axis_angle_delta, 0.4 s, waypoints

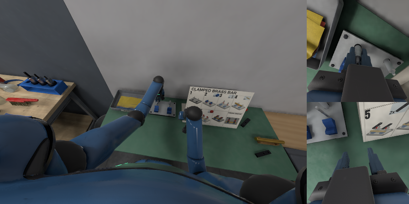R 457 -149 968, 36 0 -93, 1 -100 0, 49. L 638 54 899, 0 0 -100, 31 -95 0, 17. Base. Head 9 54. Camera 103 11 1621, 57 9 -81, 15 -99 0

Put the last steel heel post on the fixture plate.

right position: 0.0 0.0 0.0
left position: 0.0 0.0 -0.6; gripper: 0.0
base: 0.0 0.0 0.0
